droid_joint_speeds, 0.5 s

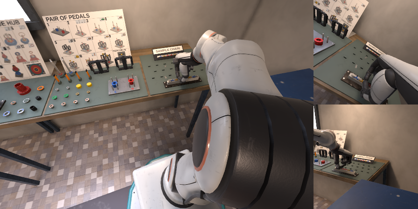R joints 34 -14 124 17 44 -54, 497 -203 31, 4 4 -100, 99 -15 4, 0, tips 24 55 155, 26 77 157, 9 63 91, -14 60 82, -30 57 75. Torso joints 251. Base. Camera 11 109 510, 59 -21 -78, -36 -93 -1

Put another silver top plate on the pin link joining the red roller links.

[0.00, 0.00, 0.00, 0.00, 0.00, 0.00, 0.98, -0.001, -0.008, 0.000, -0.002, 0.014, 0.000, -0.001, 0.001, 0.012, 0.001, -0.006, 0.014, 0.000, -0.003, 0.010, 0.000, 0.000, 0.000, 0.000]
